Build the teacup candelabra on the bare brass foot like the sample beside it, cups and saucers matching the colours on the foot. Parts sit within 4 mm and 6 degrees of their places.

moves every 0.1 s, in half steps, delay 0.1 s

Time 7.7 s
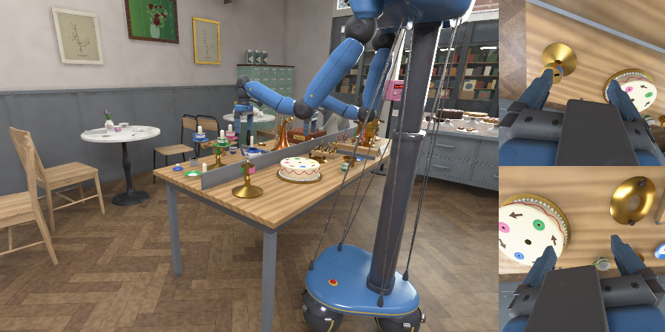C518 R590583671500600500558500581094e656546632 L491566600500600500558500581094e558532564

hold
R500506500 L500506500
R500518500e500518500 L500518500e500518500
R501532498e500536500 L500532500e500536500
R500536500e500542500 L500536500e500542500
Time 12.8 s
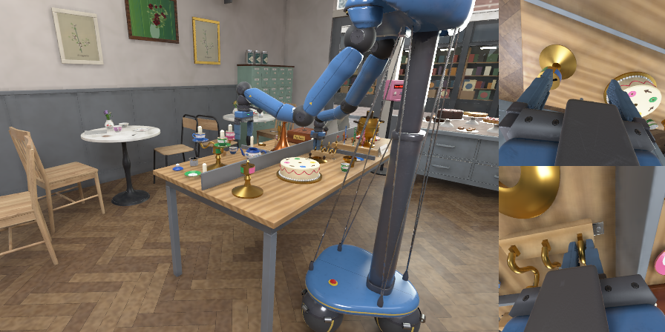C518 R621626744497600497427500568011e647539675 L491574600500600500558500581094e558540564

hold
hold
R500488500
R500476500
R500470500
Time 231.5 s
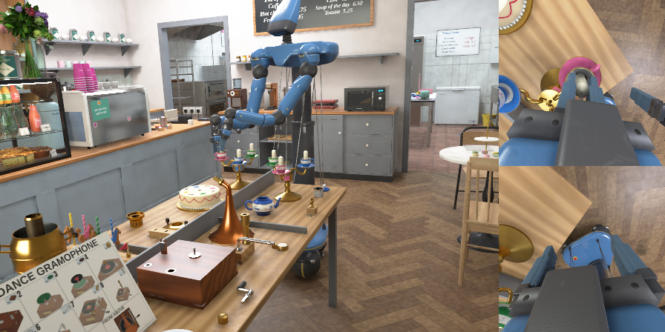C513 R442639928500600501462499593094e498592983 L450622881468594489473502596027e544579911

hold
hold
hold
hold
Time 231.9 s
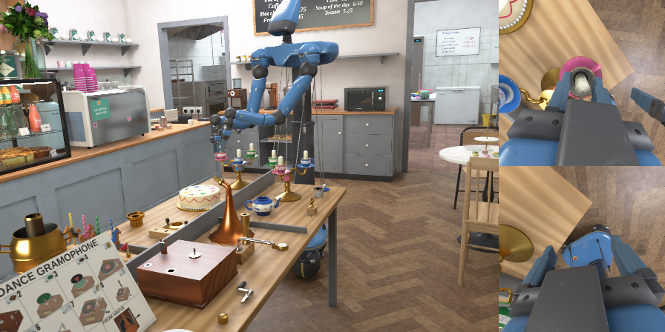C513 R442639928500600501462499593094e498592983 L451622881469594489473502596038e544579911

R511494509499500502500 L499484502
R520490520497500503500 L499466502
R530486529495500503500 L500448500
R536482534495500503500 L504438495500500500540
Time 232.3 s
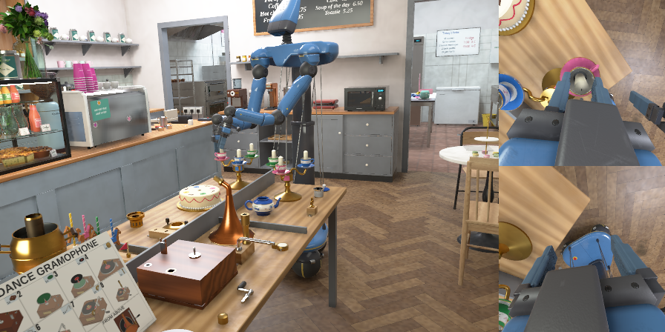C513 R445637931498600498462501593094e502594987 L450616881468594489473502596038e543578911

R532484530497500503500 L511436481504500495540
R521490521497500503500 L519440463508500488540
R511494509 L524442436511498481540
L528444410514492475540
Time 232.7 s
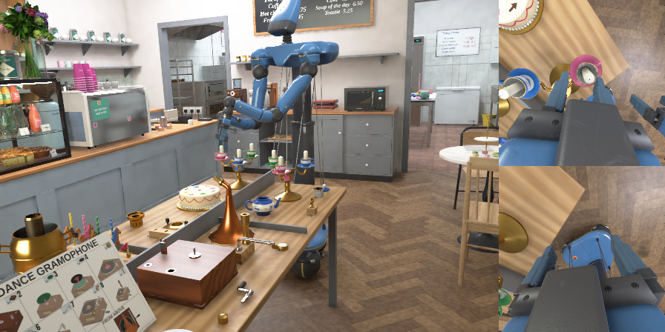C513 R451634937496600496462502593094e508596993 L454602873476597494472499596058e538572905

L527446393511482475536
L525448386507476480500
L525446389501472490500
L523448401496474499500
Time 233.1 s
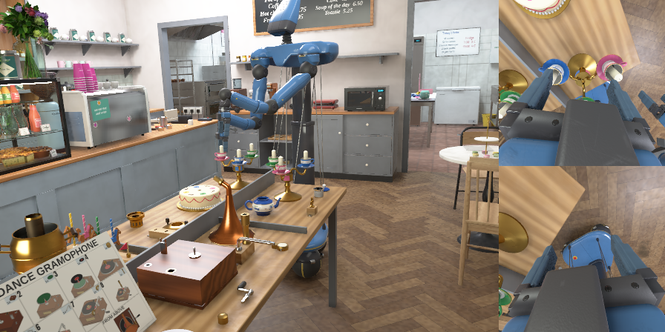C513 R450635936496600496462502593094e508596993 L460591848490600497456498590094e531556889

L518460425494480500500
L512474450496486502500
L505486476
hold
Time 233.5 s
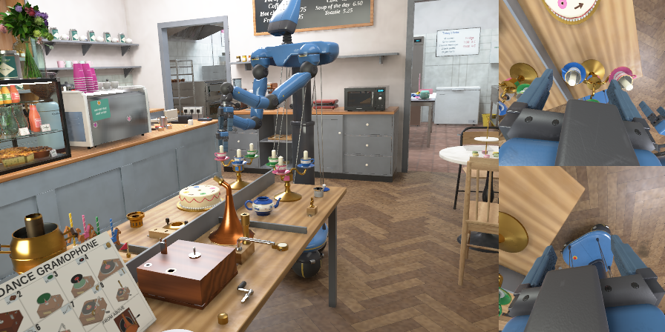C513 R451634936496600496462502593094e508596993 L463584836490599494447500585094e531551883

L499500502497500500500
hold
hold
hold
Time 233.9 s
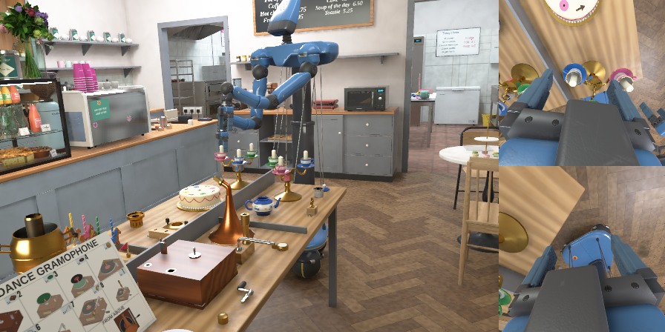C513 R450635936496600496462502593094e508596993 L463584837490599493447501585094e531552884

hold
hold
hold
L500498500
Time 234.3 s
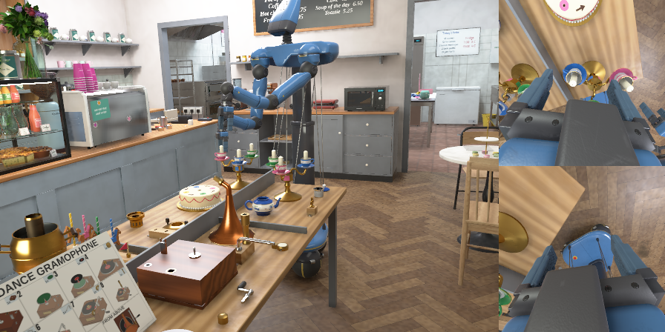C513 R450635936496600496462502593094e508596993 L463584837490599493447501585094e531552884

hold
hold
hold
hold
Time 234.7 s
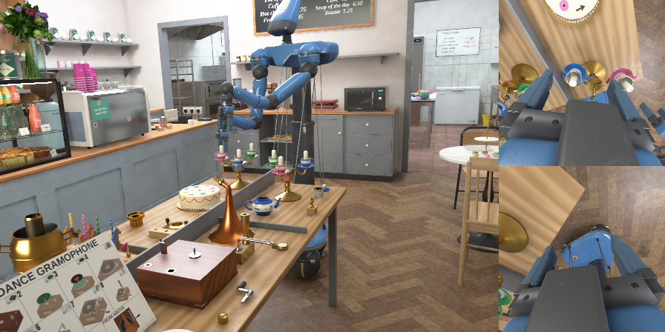C513 R450635936496600496462502593094e508596993 L463584837490599493447501585094e531551884

done
